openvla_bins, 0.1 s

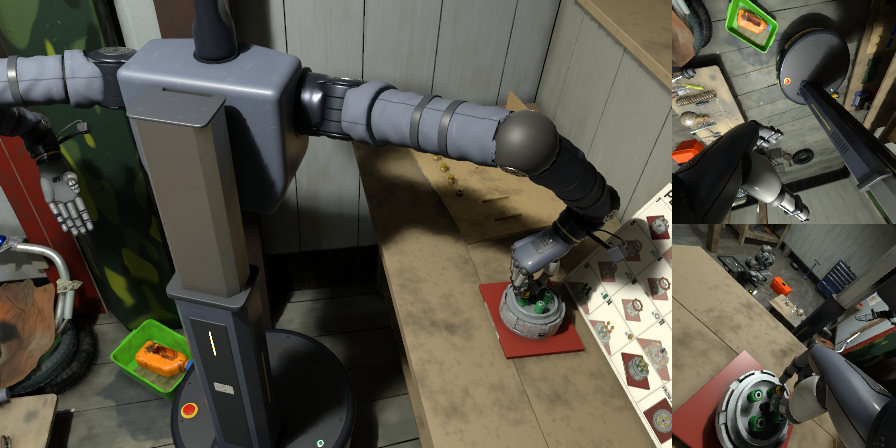R 381 132 1171, 1 72 69, -96 19 -18, 8, tips 15 31 124, 16 63 125, 7 43 67, -10 42 59, -22 41 53. L -575 -33 1332, 59 61 -52, 9 -70 -71, 96, tips 15 12 123, 21 -106 124, 4 -106 125, -13 -107 122, -28 -104 102. Base. Camera 1798, -1 -73 -69

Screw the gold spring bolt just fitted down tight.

128 128 128 126 100 102 21 128 128 128 128 128 128 128 128 128 128 128 128 127 129 128 128 128 128 128 128 128 255 128 128 128 128 128 128 128 128 128 128 128 128 128 128 128 128 128 128
